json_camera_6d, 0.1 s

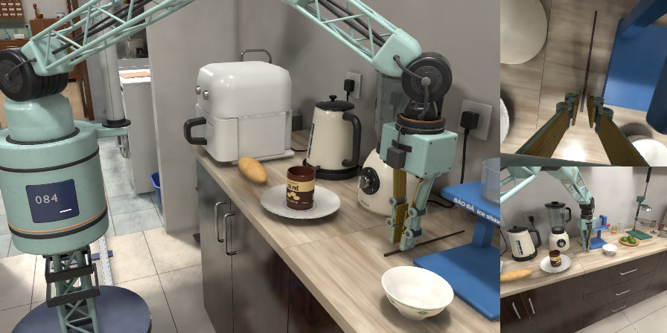R 328 149 901, 0 93 37, 43 33 -84, 18. Camera 1358, 0 -93 -36
{"arm": {"position": [0.328, 0.149, 0.901], "rotation": [0.905, -0.157, 0.395, 0.425, 0.331, -0.842], "gripper": 0.018}}

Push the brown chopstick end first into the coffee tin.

{"arm": {"position": [0.328, 0.162, 0.906], "rotation": [0.905, -0.160, 0.394, 0.425, 0.328, -0.843], "gripper": 0.018}}
